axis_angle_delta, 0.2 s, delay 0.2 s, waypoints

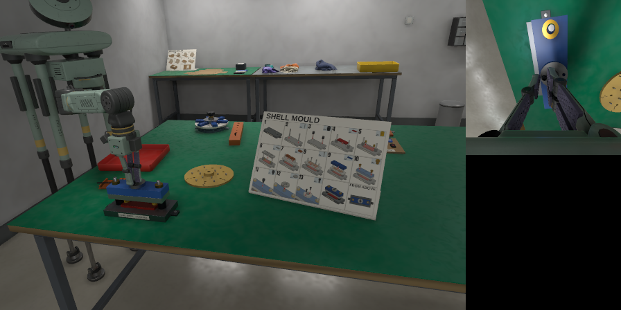R 845 -295 134, -1 0 -100, -23 97 0, 13. Base. Camera 1608 -820 552, -53 76 -38, 83 56 -5

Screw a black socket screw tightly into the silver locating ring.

position: 0.0 0.1 0.4; rotation: 0.00 0.00 1.00 17.5
base: 0.0 0.0 0.0
